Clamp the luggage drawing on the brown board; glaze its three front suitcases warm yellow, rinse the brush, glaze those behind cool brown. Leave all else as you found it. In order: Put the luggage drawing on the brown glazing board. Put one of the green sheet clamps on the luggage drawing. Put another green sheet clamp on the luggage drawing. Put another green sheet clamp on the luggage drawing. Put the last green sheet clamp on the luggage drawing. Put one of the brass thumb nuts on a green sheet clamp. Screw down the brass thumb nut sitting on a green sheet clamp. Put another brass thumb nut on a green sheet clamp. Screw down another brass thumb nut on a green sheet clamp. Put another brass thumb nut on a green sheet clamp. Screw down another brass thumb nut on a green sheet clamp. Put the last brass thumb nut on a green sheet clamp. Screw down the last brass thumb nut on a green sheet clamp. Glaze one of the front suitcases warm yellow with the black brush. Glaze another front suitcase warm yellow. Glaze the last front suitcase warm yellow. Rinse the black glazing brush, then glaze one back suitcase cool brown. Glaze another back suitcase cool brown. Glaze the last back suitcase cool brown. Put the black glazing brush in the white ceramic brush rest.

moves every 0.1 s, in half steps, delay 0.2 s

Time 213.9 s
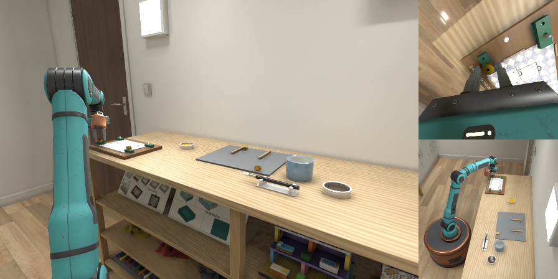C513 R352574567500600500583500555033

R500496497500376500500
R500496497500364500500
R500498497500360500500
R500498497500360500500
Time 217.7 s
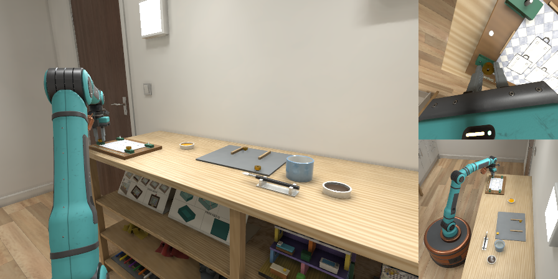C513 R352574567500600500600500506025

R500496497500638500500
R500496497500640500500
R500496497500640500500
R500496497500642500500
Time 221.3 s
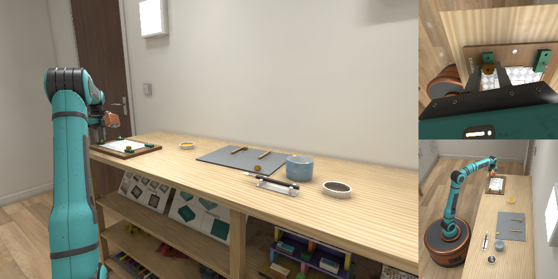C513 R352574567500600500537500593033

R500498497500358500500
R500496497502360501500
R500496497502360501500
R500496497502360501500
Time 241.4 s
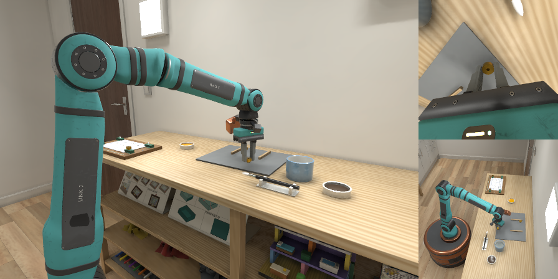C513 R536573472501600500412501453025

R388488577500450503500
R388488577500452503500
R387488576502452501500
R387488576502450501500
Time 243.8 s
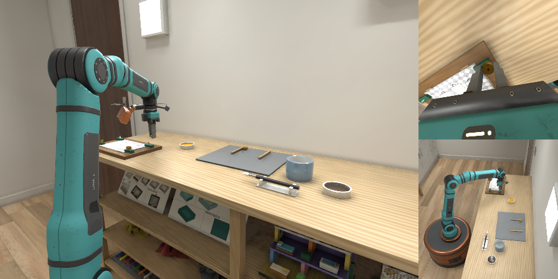C513 R425565550500600500561500421025

R389494573500452500500
R389494573500450500500
R389496576500450500500
R391496574502450501500
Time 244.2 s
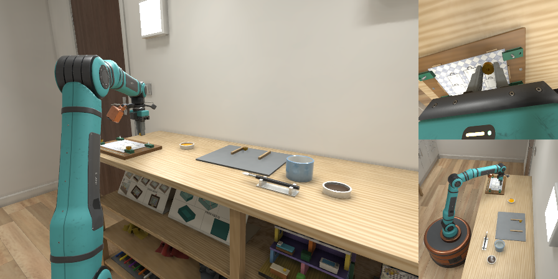C513 R406565563501600500581499442025

R389498573502452501500
R389498573502452501500
R389498573500452500500
R397498569500454500500
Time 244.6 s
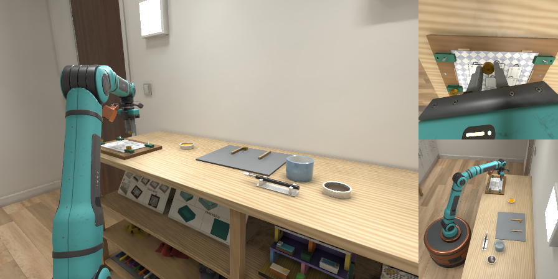C513 R388565576500600500594500467025

R409500561502460501500
R434508542502470501500
R460512525502482501500
R483512509
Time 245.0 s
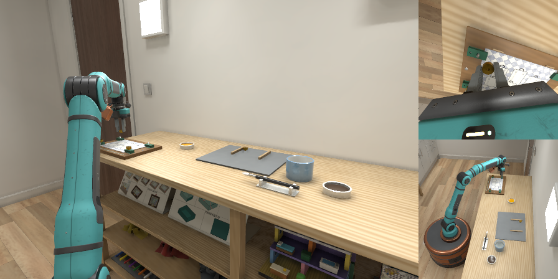C513 R372565587500600500600500491025

hold
hold
hold
hold
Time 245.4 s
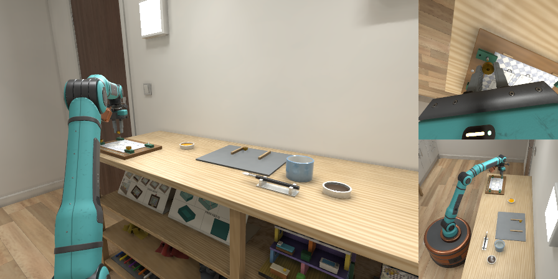C513 R370567588500600500600500494025

hold
R500496497
R501496496
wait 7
R500502503
R501508508
R500514510
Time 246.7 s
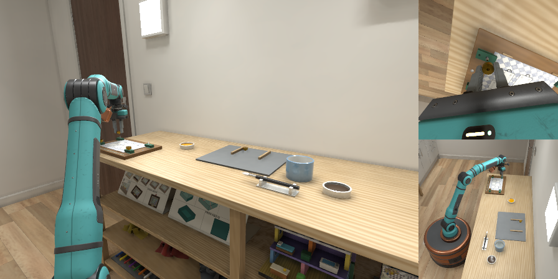C513 R370567588500600500600500494025

R499514507
R499510502
R501506498
R500506497
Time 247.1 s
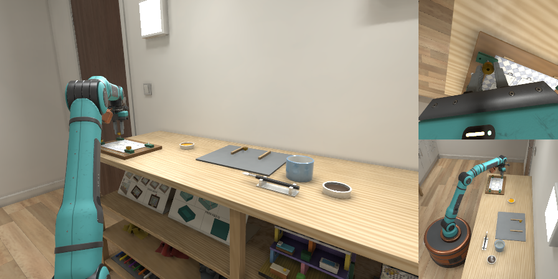C513 R370570590500600500600500494025

R500504497
hold
R500500497
hold
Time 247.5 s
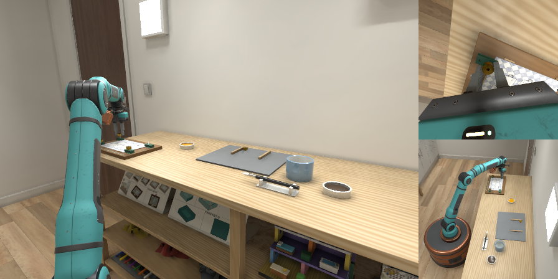C513 R370571590500600500600500494025

hold
R500500497
R500504497
R500506497
R500508497
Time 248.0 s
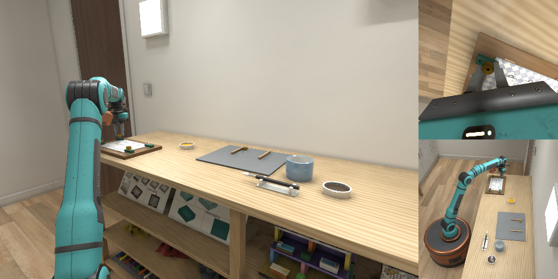C513 R370572590500600500600500494025

hold
R500500497500508500500
R500498497500546500500
R500498497500590500500
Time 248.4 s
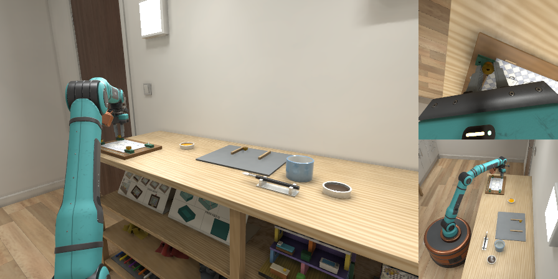C513 R370573590500600500600500494025

R500498497500622500500
R500498497500636500500
R500498497500640500500
R500498497500640500500
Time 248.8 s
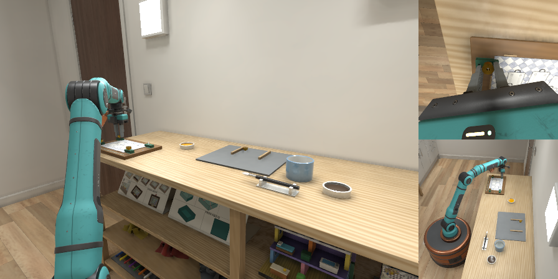C513 R370573590500600500585500447025

R500498497500640500500
R500498497500640500500
R500498497500642500500
R501498498500642500500
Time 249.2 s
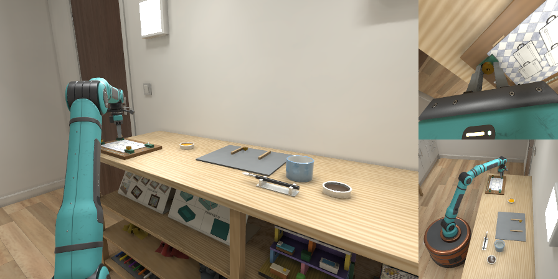C513 R370574590500600500519500402025

R501498498500642500500
R501498498500640500500
R502498497500640500500
R502498497501640498500
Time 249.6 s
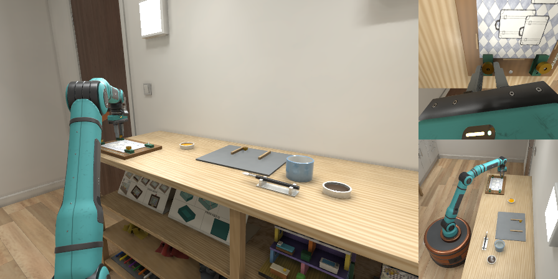C513 R370574590500600500441500419025

R502498497501642498500
R501498496498642499500
R501498496498642499500
R501498496498640499500
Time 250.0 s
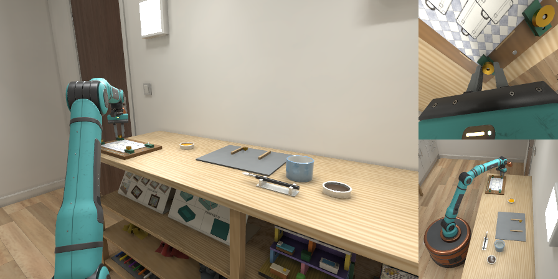C513 R370574590500600500402500478025

R501498496500640497500
R501498496500640497500
R501498496498642499500
R501498496498642499500
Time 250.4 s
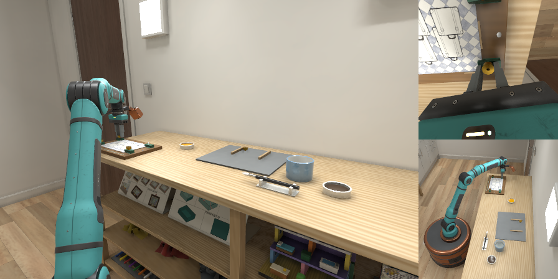C513 R370574590499600500418499557025

R501498496498642499500
R501498496498640499500
R499498494498640499500
R499498494500640500500
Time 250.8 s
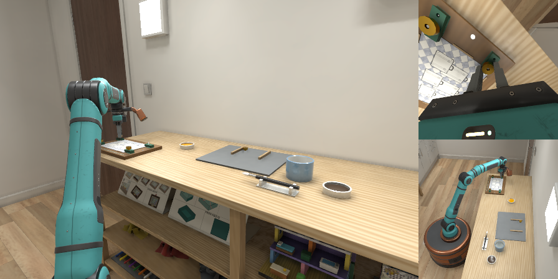C513 R370574590500600500496500600025

R498498496500642500500
R498498496500634500510
R500498497500596500508
hold
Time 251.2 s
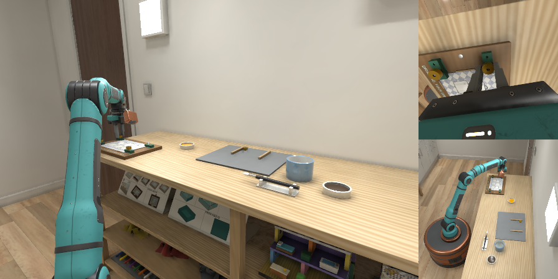C513 R370574590500600500571500571026

hold
R500496497499496502500
R500496497500454500500
R500496497500410500500
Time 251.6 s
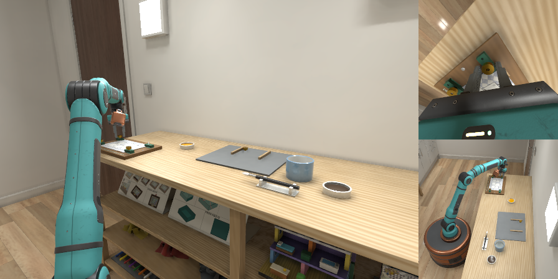C513 R370574590500600500589500545033

R500496497500376500500
R500496497500364500500
R500496497500360500500
R500496497500358500500
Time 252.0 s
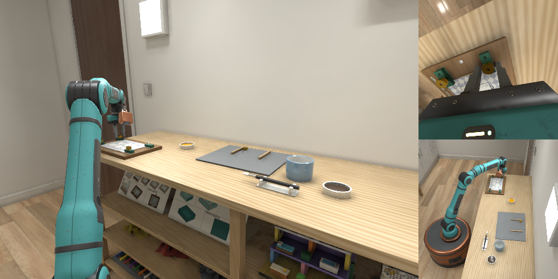C513 R370574590500600500564500577033

R500496497500358500500
R500496497502358501500
R498496499502360501500
R500496497502360501500
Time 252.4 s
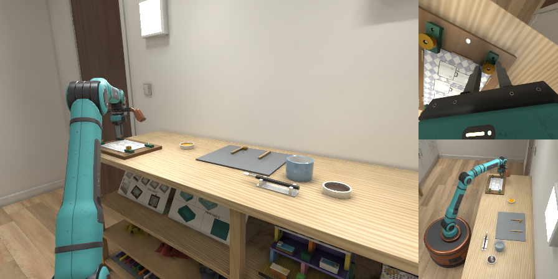C513 R370574590500600499478501597033

R500496497502360501500
R500498497502358501500
R500496497502358501500
R500496497500360500500
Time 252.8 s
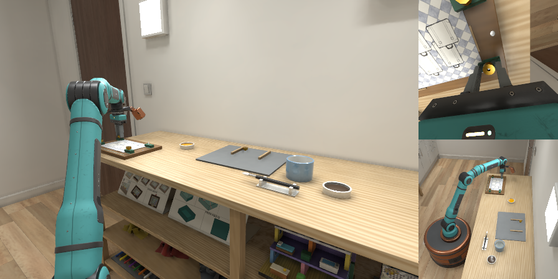C513 R370574590500600499414500550033

R500496497500360500500
R498498499500360500500
R498498499502358501500
R500496497502358501500
